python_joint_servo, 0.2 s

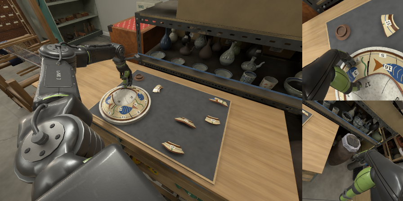R joints 46 94 -5 129 96 -91 39, 333 -352 363, 0 0 -100, 100 0 0, 96, tips 15 -12 123, 21 106 124, 4 106 125, -13 107 122, -28 104 102. L joints 100 77 -120 62 101 -63 18, 411 608 82, -35 -29 -89, -74 -49 46, 49, tips 15 -15 125, 23 -78 126, 6 -79 126, -10 -40 63, -22 -39 57. Torso joints 422. Base. Head 46 46. Camera 77 59 592, 49 50 -72, 71 -70 0
right.servo_j([0.804, 1.634, -0.081, 2.253, 1.670, -1.592, 0.676])
right.gripper.move(0.096)
right.move_thumb(0.015, -0.012, 0.123)
right.move_index(0.021, 0.106, 0.124)
right.move_middle(0.004, 0.106, 0.125)
right.move_ring(-0.013, 0.107, 0.122)
right.move_little(-0.028, 0.104, 0.102)
left.servo_j([1.742, 1.340, -2.098, 1.083, 1.768, -1.095, 0.315])
left.gripper.move(0.049)
left.move_thumb(0.015, -0.015, 0.125)
left.move_index(0.023, -0.078, 0.126)
left.move_middle(0.006, -0.079, 0.126)
left.move_ring(-0.010, -0.040, 0.063)
left.move_little(-0.022, -0.039, 0.057)
torso.move(0.422)
base.move(0.000, 0.000, 0.000)
head.move(0.795, 0.800)

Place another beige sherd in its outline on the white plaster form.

left.servo_j([1.748, 1.330, -2.090, 1.062, 1.772, -1.113, 0.304])
left.move_thumb(0.015, -0.014, 0.125)
left.move_index(0.023, -0.079, 0.126)
left.move_ring(-0.010, -0.040, 0.065)
left.move_little(-0.021, -0.039, 0.057)
head.move(0.793, 0.800)
